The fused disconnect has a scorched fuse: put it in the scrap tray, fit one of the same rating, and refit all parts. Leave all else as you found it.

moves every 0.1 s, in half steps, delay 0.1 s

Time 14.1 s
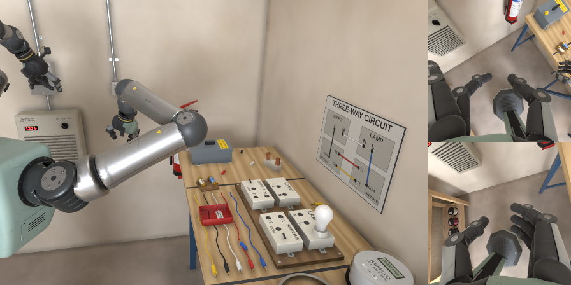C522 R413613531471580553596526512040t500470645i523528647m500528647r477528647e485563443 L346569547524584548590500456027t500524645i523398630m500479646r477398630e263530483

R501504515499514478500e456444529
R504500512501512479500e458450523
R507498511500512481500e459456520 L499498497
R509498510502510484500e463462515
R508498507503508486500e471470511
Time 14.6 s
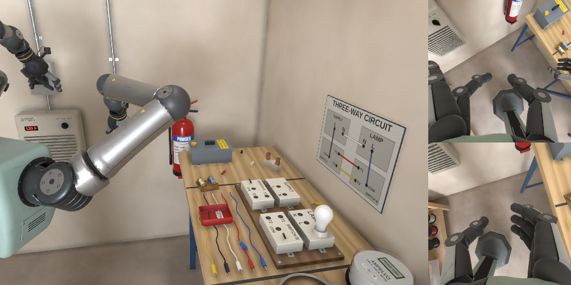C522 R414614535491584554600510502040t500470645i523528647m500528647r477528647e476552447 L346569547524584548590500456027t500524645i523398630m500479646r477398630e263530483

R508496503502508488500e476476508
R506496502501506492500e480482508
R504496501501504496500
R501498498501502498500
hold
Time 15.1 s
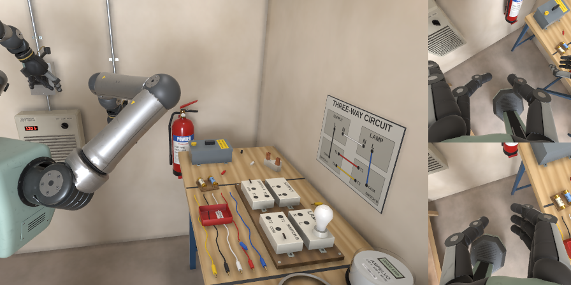C522 R416614537502583555600501495040t500470645i523528647m500528647r477528647e470546449 L346568547524584548590500456027t500524645i523398630m500479646r477398630e263530483

R499498497
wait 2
B501500500
B505501498
B510502496
B516502494
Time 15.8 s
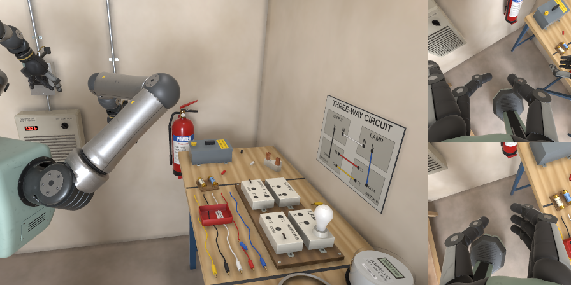C522 R417614538503583555600500495040t500470645i523528647m500528647r477528647e470546451 L347568548524584548589500455027t500524645i523398630m500479646r477398630e263530485

B521503492
B527504490
B531504489
B536504487
B540505485
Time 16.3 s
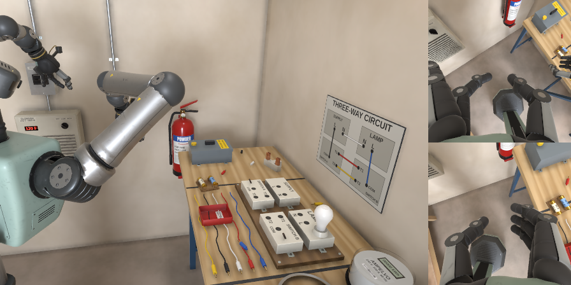C522 R423614549504583555600500492040t500470645i523528647m500528647r477528647e474546461 L353569562526584547588500452027t500524645i523398630m500479646r477398630e269530504

B544506484
B548507483
B552507481
B554507480
B557507479
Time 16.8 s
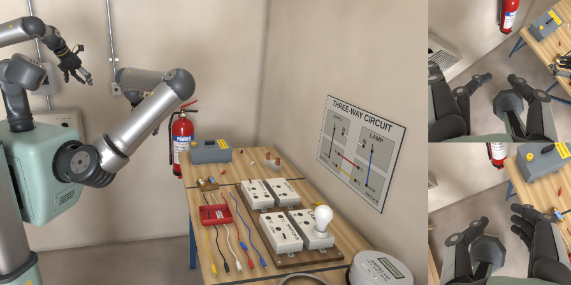C522 R435614567508583555599500486040t500470645i523528647m500528647r477528647e479546475 L366568584528584545585500447027t500524645i523398630m500479646r477398630e277530528

B558507478
B560507477
B562508477
B563508477
B563508477
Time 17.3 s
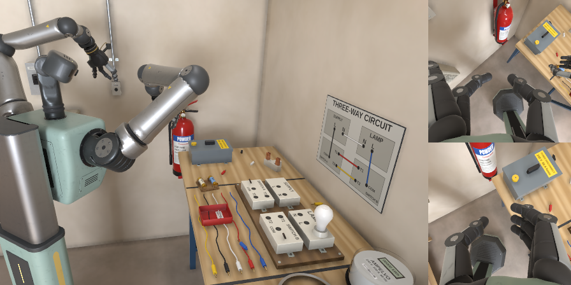C522 R453614591512583554597500478040t500470645i523528647m500528647r477528647e490546495 L386568613532584543580500440027t500524645i523398630m500479646r477398630e292530566

B562508477
B563508477
B560507478
B560507478
B558507479
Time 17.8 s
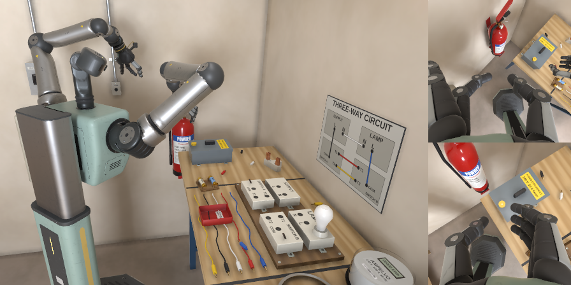C522 R474614615517583552595500469040t500470645i523528647m500528647r477528647e503546516 L409569643536584540575500434027t500524645i523398630m500479646r477398630e312530603

B554507480
B551507481
B548507482
B544506484
B541505485
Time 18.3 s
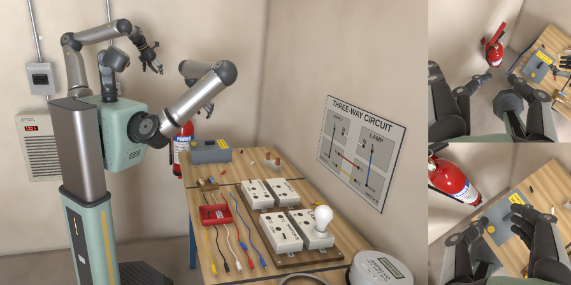C522 R494614634520584551593500462040t500470645i523528647m500528647r477528647e515546533 L431569667538585537570500428027t500524645i523398630m500479646r477398630e331530634

B537505486
B532504488
B527504490
B521503492
B516502494
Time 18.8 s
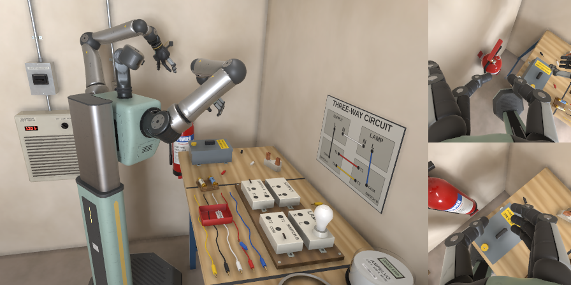C522 R509614647523584550591500458040t500470645i523528647m500528647r477528647e525546545 L448569683540585535566500425027t500524645i523398630m500479646r477398630e347530656

B510501496
B505501498
hold
hold
hold
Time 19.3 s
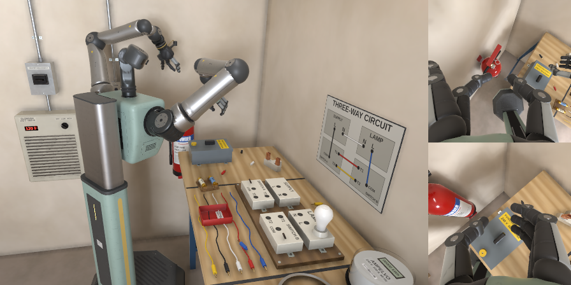C522 R512614649524583550590500457040t500470645i523528647m500528647r477528647e526546547 L451568685541584535565500424027t500524645i523398630m500479646r477398630e349530659

hold
R498502499501506504500
R489508494505536521500
R479514486511566540500
R474518484513582549500
